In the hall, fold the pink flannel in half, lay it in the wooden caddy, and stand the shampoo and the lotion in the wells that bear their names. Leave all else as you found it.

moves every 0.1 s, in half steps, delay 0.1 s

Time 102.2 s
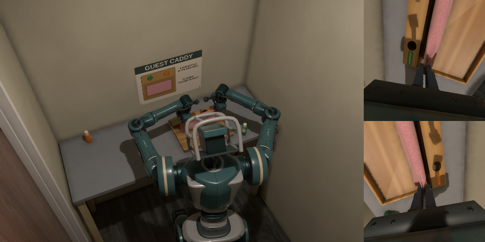C548 R550877603490596525463473589007e618829546 L497875582490596525537527411007e437830532

R522550445506500503500 L522548445508500503500
R523550443509500505500 L521548443508500503500
R524546445509500505500 L524546445508500503500
R522544449506500503500 L522544449506500503500
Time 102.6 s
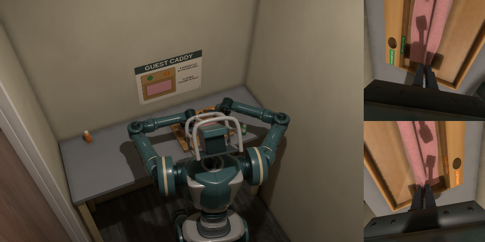C548 R555887591487594531464466587007e629834540 L502886570488594531535533413007e437834532

R519540455504500502500 L517538456506500503500
R512528466504500502500 L512528466
R506514483 L508514481
R503504496
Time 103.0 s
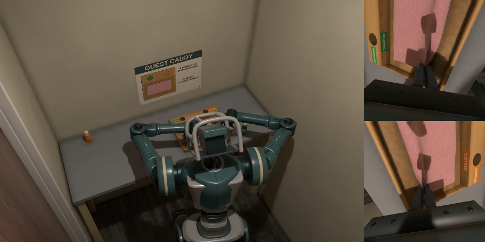C548 R558895583486593535465463586007e635837536 L506893562486593534535537414007e439838533

hold
L500500500502500500500
R500500500
hold
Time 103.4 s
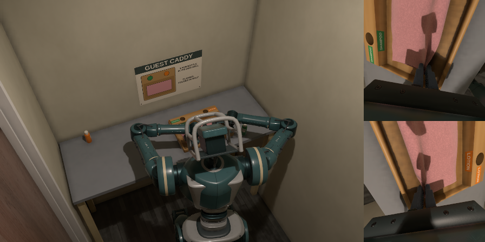C548 R558895582486593534465463586007e635837536 L506893562486593535535538414007e439838533

R500500500500500500540 L498500502500500500540
R500498500500500500540 L498496502500500500540
R500494500502500500540 L500492500500500500540
R500484500502500502533 L500484500500500500535
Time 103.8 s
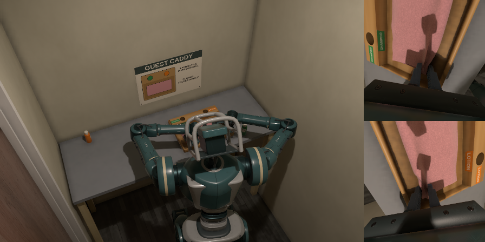C548 R558894582486593534465463586028e635836536 L506893562486593535535537414025e439837533

R500472500 L500474500
R504456500 L496456500
R510442499498500498500 L488440501
R522436497494496501500 L464432502502494498500
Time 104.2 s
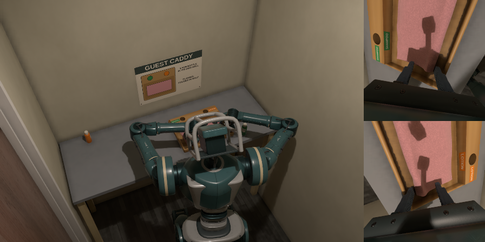C548 R559887582485592535465462586056e636833535 L505886562486593535535537414056e438833532

R534438496488492503500e523468477 L438434505503488496500
R543452493481488506500e527476473 L416454508505482491500
R547466492473484507500e525490475 L402476510505478487500
R551480490469480508500 L395492511505476487500
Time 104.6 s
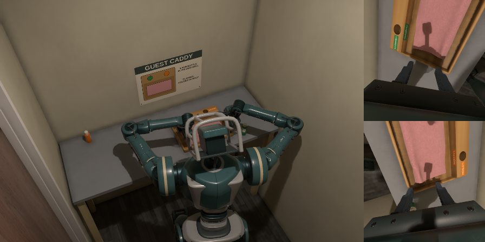C548 R566876581481595524460470587056e641829529 L491874563487592536545538419056e423829522

R553488490471480508500 L393496511507476487500
R555494489471482508500 L395498511507476487500
R557496489471482508500 L395498511507476487500
R553496490473482507500 L393500511507476487500e445502414
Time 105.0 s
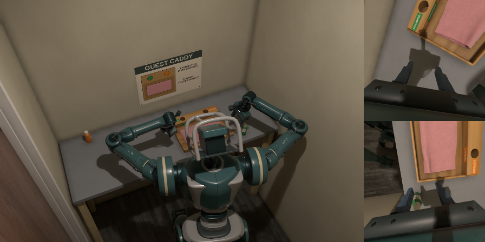C548 R578873579473596499449487585056e644830526 L468873565490592538562536430056e407832505

R547496492477484507500 L393498511507476487500
R536498494480488504500 L395498511507476487500
R528500495486490504500 L395498511505476487500
R514500496492494501500 L395498511505476487500
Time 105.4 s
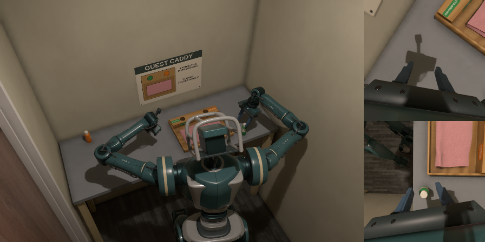C548 R587872577469593480441498581056e645831526 L445873567492591541577532445056e399833488

R506498499 L395498511507474487500
L392498509507474487500
R500500500 L392498509507476487500
L395498511507476487500
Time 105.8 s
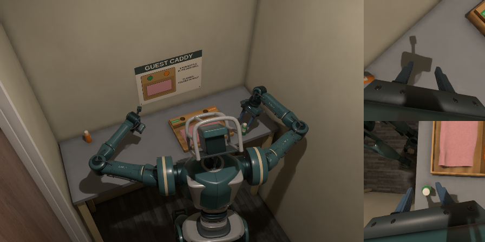C548 R588872577470593477439499579056e644831526 L423872569493590544589525461056e396834476

L393498511507476487500
L393498511507476487500
L393498511507476489500
L395498511507476489500
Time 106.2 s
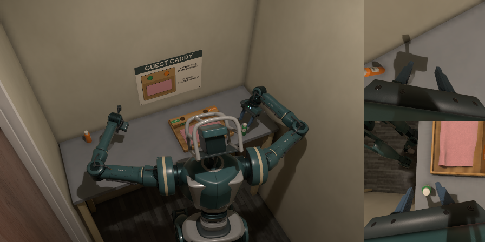C548 R588872577470593478439499579056e644831526 L400872571494588547596517479056e395834472

L393498511507474487500
L393498511507474487500
L396498510507476487500
L402498510507478489500e503496524
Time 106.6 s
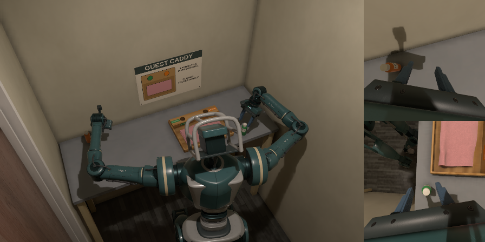C548 R588872577470593478439499580056e644831526 L377871573494587550600508497056e395835474

L414498508505480491500e503494528
L428498507505484493500
L448500506503488494500
L474500503
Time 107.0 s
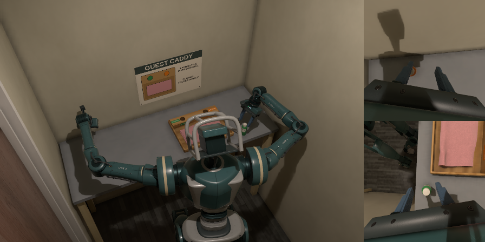C548 R588872577470593478439499579056e644830526 L360871575494585552599501511056e397834480

L492498501
hold
hold
R502524502 L485520496
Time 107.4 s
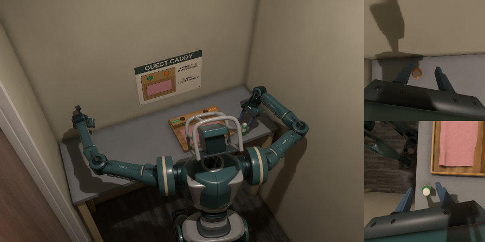C548 R588872577470593478439499580056e644830526 L358871575494585552599500512056e397834481

R502550504 L473540489
R502566504 L479560490500498500500
R502568504500502498500 L494566497
R502558502 L500560498
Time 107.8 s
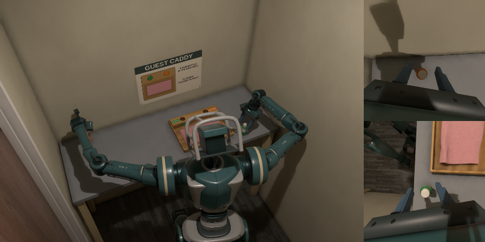C548 R589883577470593477439500580056e644835526 L354880574493585552599500513056e397837481

R500544500500500500500 L500544500
R500522500 L500522500
R500508500
L500500500
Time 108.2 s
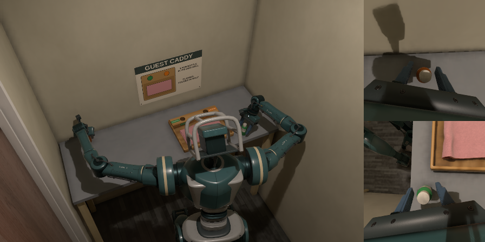C548 R589890577470593477440500580056e644837526 L354888574493585553599500513056e397838481

hold
R500500500500500500472 L500500500500500500472
hold
hold
hold
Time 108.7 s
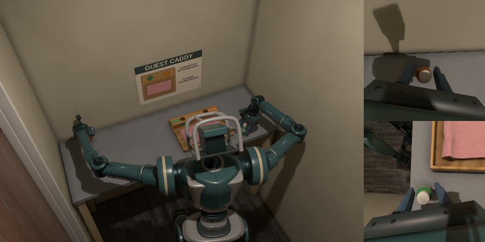C548 R589890577470593477440500580042e644837526 L354888574493585553599500513039e397838481

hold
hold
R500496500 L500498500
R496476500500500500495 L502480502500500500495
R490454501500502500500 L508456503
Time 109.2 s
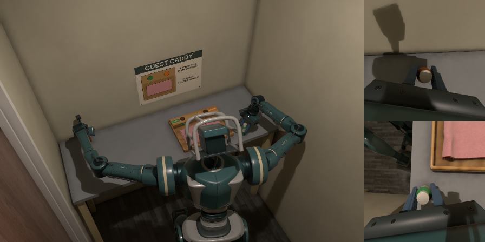C548 R589890577470593477440500580032e644836526 L354888574493585552599500513032e397838481

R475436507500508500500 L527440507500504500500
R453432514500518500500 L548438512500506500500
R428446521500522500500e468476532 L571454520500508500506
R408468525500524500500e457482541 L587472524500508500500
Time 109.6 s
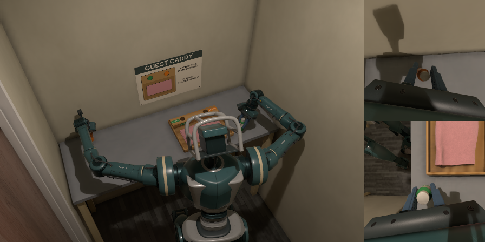C548 R581877580468593480447500585031e640832531 L361876576494585553599501510032e396835479

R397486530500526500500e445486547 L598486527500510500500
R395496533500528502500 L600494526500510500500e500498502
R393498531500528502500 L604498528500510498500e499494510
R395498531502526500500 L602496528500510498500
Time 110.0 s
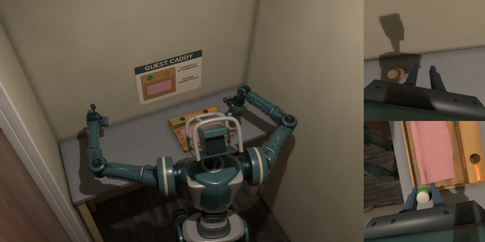C548 R559874586465593486464500593031e628829540 L382873581497585553600501504028e396834479

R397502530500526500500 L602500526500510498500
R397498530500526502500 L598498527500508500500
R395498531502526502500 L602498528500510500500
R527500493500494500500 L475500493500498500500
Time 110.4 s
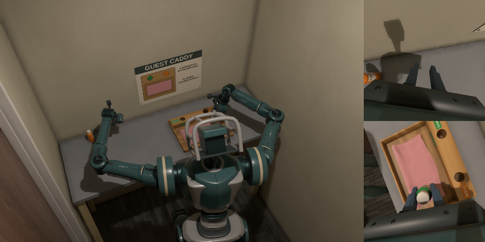C548 R537874592463593493483500599031e612828548 L403872587501585553600501497028e398835485

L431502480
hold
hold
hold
